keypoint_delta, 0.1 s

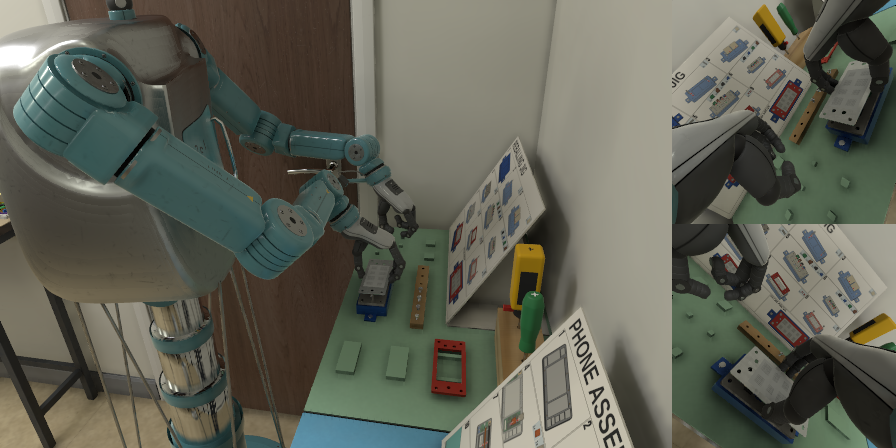R 58 566 885, 2 100 -1, 97 -2 -23, 50, tips 14 12 124, 21 77 125, 4 77 125. L 116 553 1025, 0 100 0, -79 1 61, 8, tips 18 -31 106, 18 -64 108, 6 -43 74. Base. Camera 624, -3 45 89, 100 6 0

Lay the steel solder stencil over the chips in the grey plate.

R499506500515500498487500505t503529495i499483496m500489497 L500500500497500502504500496t500501500i500500500m500500500
